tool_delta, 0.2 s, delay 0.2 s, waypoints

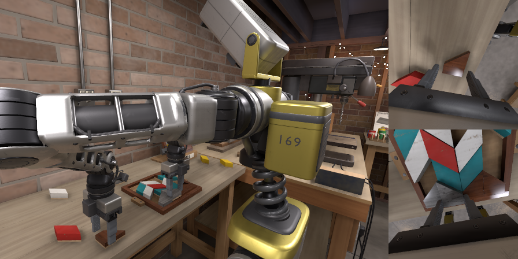R -57 388 714, 0 100 0, 61 0 79, 49. L -236 406 492, 0 100 0, 82 0 -58, 67. Base. Camera 439, 1 20 98, 100 -4 0

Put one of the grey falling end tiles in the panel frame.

R499501508500500500496 L500500506499500500500 B500500500
